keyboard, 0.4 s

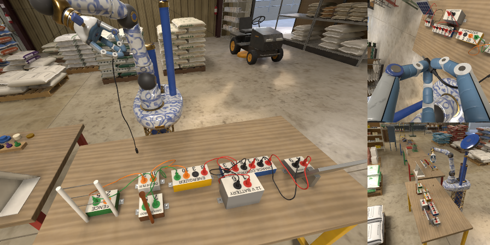R -219 129 597, 80 60 -7, -60 80 7, 7, tips 0 -9 144, 12 5 146, -12 5 145. Base. Camera 714, -3 60 80, 100 6 0

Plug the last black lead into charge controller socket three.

> d12 f2 w11 q1 x7
